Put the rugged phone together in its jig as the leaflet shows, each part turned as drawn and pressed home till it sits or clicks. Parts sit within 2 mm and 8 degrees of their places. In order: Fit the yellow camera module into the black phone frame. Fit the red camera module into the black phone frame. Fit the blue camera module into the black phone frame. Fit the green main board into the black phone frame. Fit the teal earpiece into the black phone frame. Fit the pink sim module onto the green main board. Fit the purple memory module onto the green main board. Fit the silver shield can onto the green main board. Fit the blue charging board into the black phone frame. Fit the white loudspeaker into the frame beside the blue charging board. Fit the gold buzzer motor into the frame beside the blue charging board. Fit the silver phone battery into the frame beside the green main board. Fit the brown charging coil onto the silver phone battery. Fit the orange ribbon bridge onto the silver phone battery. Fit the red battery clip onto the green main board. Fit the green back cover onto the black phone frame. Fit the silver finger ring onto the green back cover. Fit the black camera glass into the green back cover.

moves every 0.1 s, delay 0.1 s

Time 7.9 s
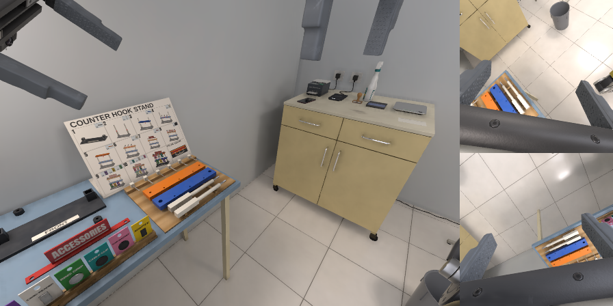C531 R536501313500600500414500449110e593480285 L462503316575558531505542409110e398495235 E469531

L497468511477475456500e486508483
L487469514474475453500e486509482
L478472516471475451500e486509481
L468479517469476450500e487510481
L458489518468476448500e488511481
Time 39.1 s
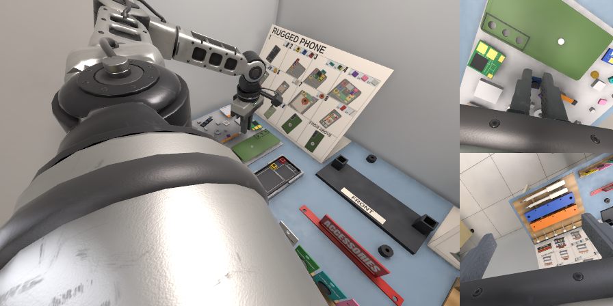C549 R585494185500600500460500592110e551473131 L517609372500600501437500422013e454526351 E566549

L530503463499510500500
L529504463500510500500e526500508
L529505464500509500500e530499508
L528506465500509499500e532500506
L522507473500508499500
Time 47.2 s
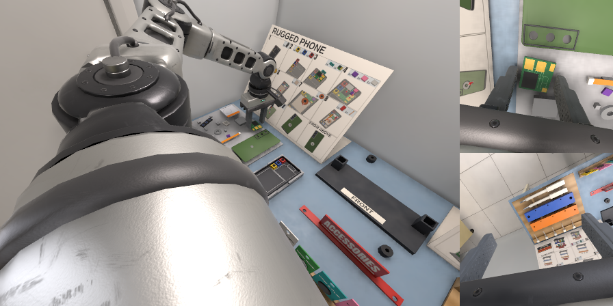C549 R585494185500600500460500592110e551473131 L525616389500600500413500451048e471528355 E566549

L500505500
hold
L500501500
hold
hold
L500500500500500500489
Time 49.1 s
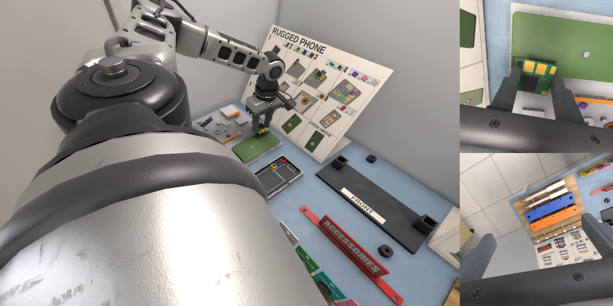C549 R585494185500600500460500592110e551473131 L530611375500600500414500449039e467526354 E566549

L517500450499497500500
L517503450499497500500e517498504
L517506450500497500500
L517508453500496500500
L512511463
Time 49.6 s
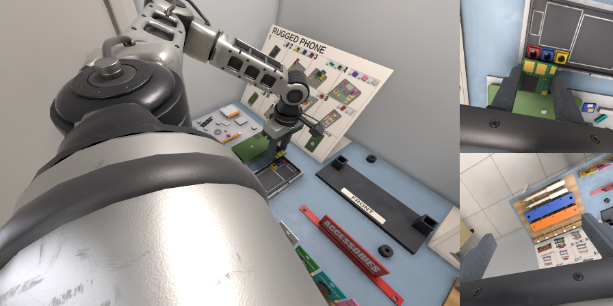C549 R585494185500600500460500592110e551473131 L539611347500600501417501444039e474526356 E566549

L508509475499498500500
L504505487
hold
hold
hold
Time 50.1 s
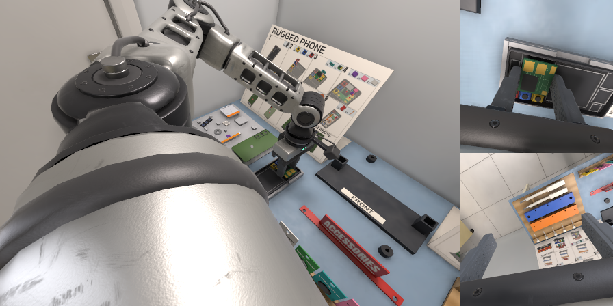C549 R585494185500600500460500592110e551473131 L543614335500600500419500441039e482528356 E566549

hold
hold
L500500501
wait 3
L499504500501500501500
L499508500502500501500
L500506500502500501500
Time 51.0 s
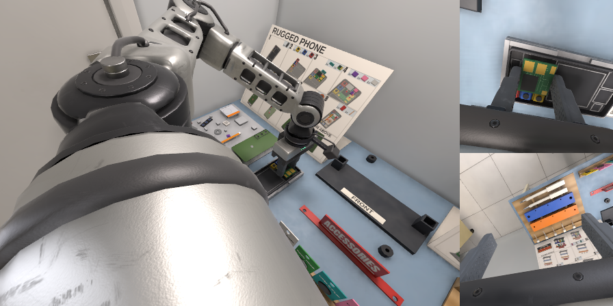C549 R585494185500600500460500592110e551473131 L543615336499600500419500441039e482528356 E566549

L500503500
hold
L500501500
hold
hold
L500501500500500500504
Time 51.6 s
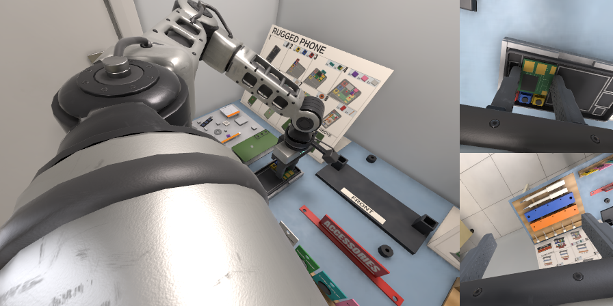C549 R585494185500600500460500592110e551473131 L543617336498600502419500441039e483529356 E566549

hold
hold
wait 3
L500498500499500499500
L500494500
L501493500499500499500
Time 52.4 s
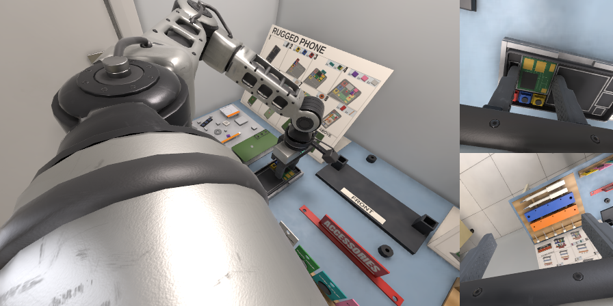C549 R585494185500600500460500592110e551473131 L543617336499600501419500441043e483529356 E566549

L501497500499500499500
hold
hold
L500500500500500500485
hold
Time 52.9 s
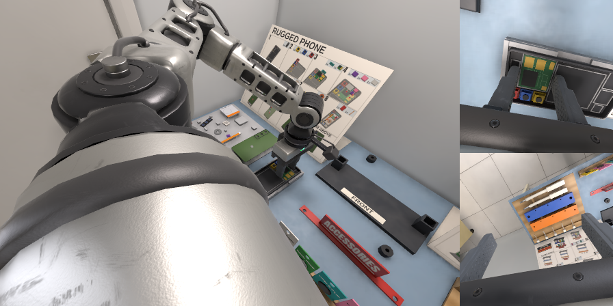C549 R585494185500600500460500592110e551473131 L543615336500600500419500441043e482528356 E566549

hold
hold
L500501501
L500504501
L500505500
L500504499
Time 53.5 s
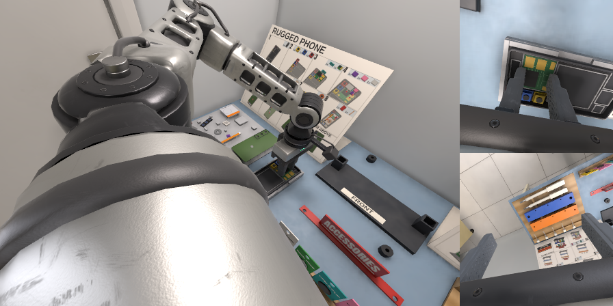C549 R585494185500600500460500592110e551473131 L543616336500600500419500441028e482528356 E566549

L500503500
L499503500
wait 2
L499500500
L499497500
L500491500
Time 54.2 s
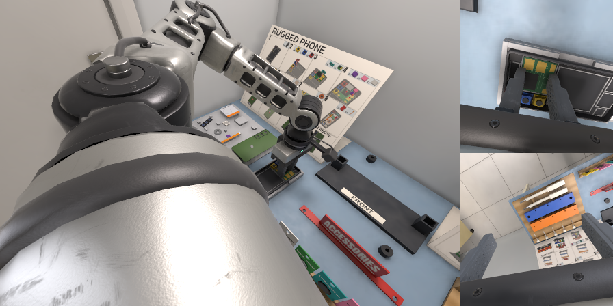C549 R585494185500600500460500592110e551473131 L543617336500600500419500441028e482529356 E566549

L500487500
L500491500
hold
hold
L493497502500502500489
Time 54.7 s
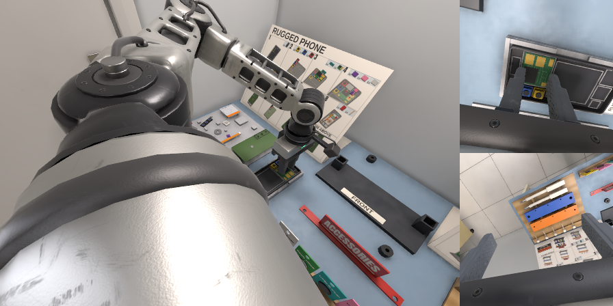C549 R585494185500600500460500592110e551473131 L543613336500600500419500441028e480528356 E566549

L483493504500506500500
L470491508500509500500
L461492510500512500500
L456495511500513500500
L455498511500513500500
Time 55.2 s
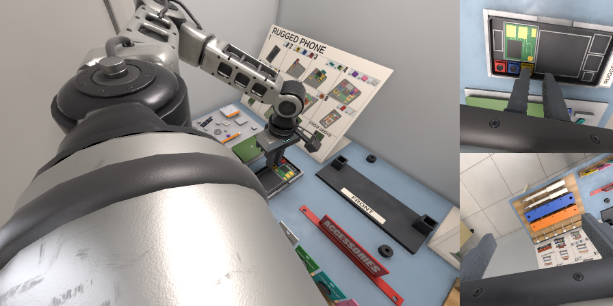C549 R585494185500600500460500592110e551473131 L531609339500600500412501452017e466527354 E566549

L455502511500513501500
L456506511500513501500e459500478
L457510511500513501500
L460513510500512500500
L468514508500510500500
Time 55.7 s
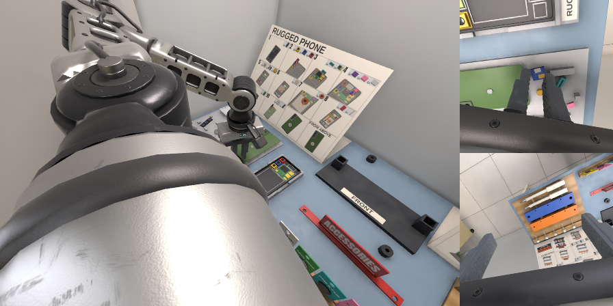C549 R585494185500600500460500592110e551473131 L506611345500600500403500476017e441526344 E566549

L480512505500507500500
L491507503
L497502501500501501500
hold
hold
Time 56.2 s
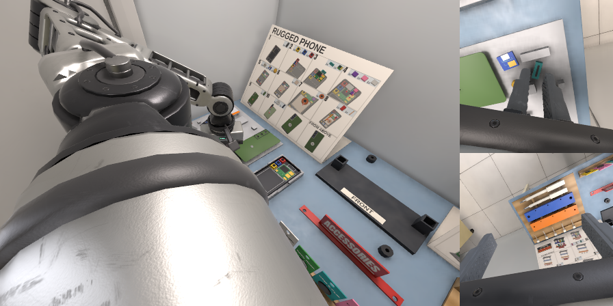C549 R585494185500600500460500592110e551473131 L496616348500600500401500487017e435524339 E566549

L501503500
L501507500500501500500
L500507500
L500505500
L500504500
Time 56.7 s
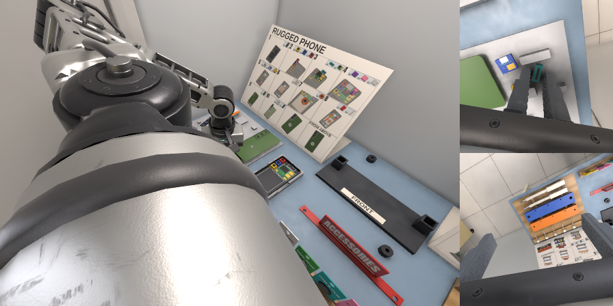C549 R585494185500600500460500592110e551473131 L496618348500600500401500488017e436525340 E566549

hold
L500501500
hold
hold
L500500500500500500490
hold
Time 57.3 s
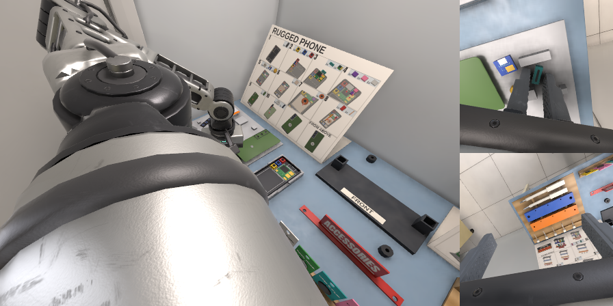C549 R585494185500600500460500592110e551473131 L496620348500600500401500488017e437525341 E566549

hold
hold
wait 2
L500493500
L501486501
L502489509
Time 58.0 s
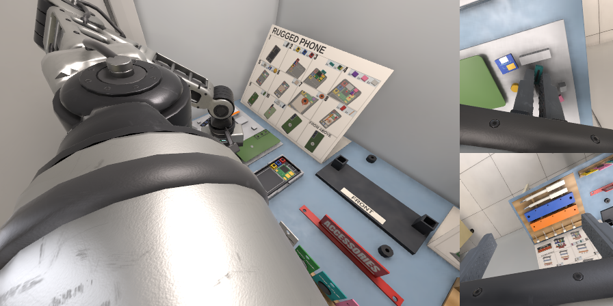C549 R585494185500600500460500592110e551473131 L496617348500600500401500488008e436524340 E566549

L504495519e503504501
L508498531e508505506
L510499540
L511499544
L512500545
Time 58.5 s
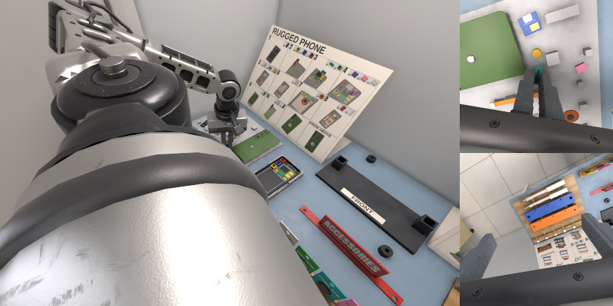C549 R585494185500600500460500592110e551473131 L500615363500600500401500488008e439526343 E566549

L511501545
L510502544
L508502535
L506503523
L503507511
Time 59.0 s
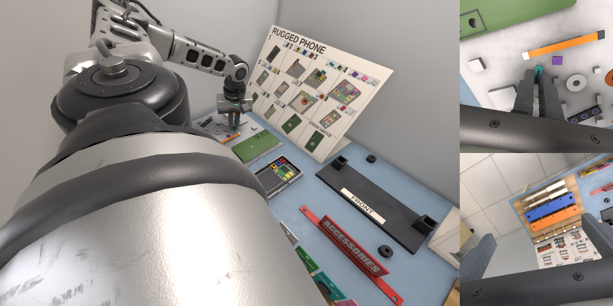C549 R585494185500600500460500592110e551473131 L505616385500600499401500488008e452526350 E566549

L500511503
L499509500
L500505500
hold
hold
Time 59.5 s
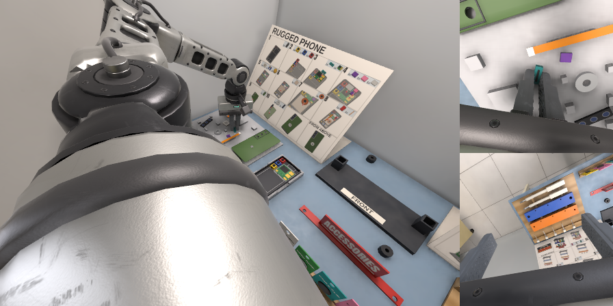C549 R585494185500600500460500592110e551473131 L506620387500600500401500488008e456527351 E566549

hold
L500500500500500500508
hold
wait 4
L500497500
L500490500
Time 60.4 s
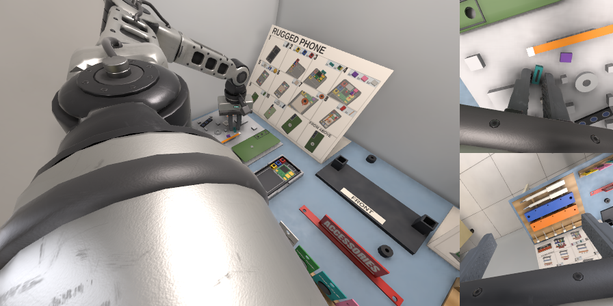C549 R585494185500600500460500592110e551473131 L506620386500600500401500488016e456527351 E566549

L500489500
hold
L500499500
hold
hold
L500500500500505500516
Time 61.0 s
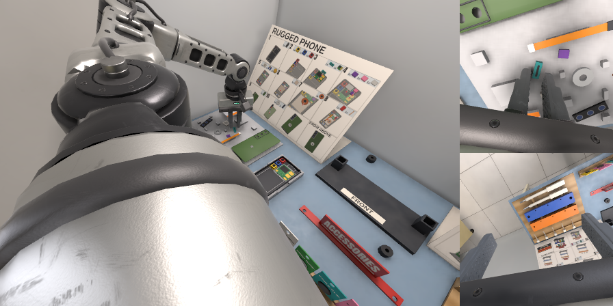C549 R585494185500600500460500592110e551473131 L506616386500600500401500488016e454526351 E566549

L500500500500512500500
L500499500500520500500
L500498500500527500500
L499498499500530500500
L499499499500530500500
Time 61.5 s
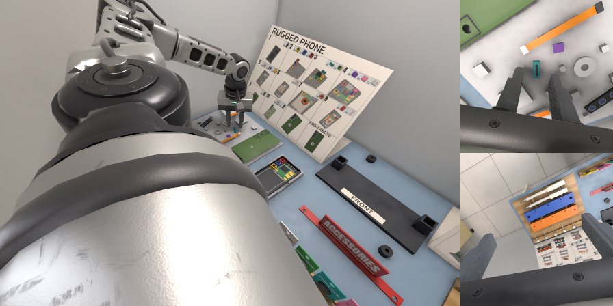C549 R585494185500600500460500592110e551473131 L506616386500600500401500517032e454526351 E566549

L500499500500529500500
L500499500500529500500
L499499499500529500500
L499499498500530500500
L500499499500530500500
